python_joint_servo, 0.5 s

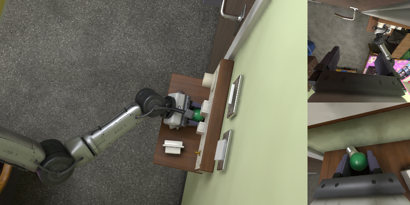R joints 37 13 -59 75 -15 -52 68, 650 -56 25, 86 3 -51, 3 -100 -1, 44. L joints 121 24 -106 67 117 -98 42, 607 165 511, 0 0 -100, 0 -100 0, 94. Torso joints 390. Camera 570 -274 1393, -4 17 -99, 98 21 -1
right.servo_j([0.637, 0.225, -1.034, 1.301, -0.269, -0.900, 1.195])
right.gripper.move(0.044)
left.servo_j([2.109, 0.413, -1.850, 1.177, 2.041, -1.716, 0.729])
left.gripper.move(0.094)
torso.move(0.390)

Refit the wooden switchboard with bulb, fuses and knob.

right.servo_j([0.622, 0.240, -1.034, 1.359, -0.277, -0.938, 1.186])
right.gripper.move(0.039)
left.servo_j([2.109, 0.414, -1.850, 1.178, 2.041, -1.715, 0.730])
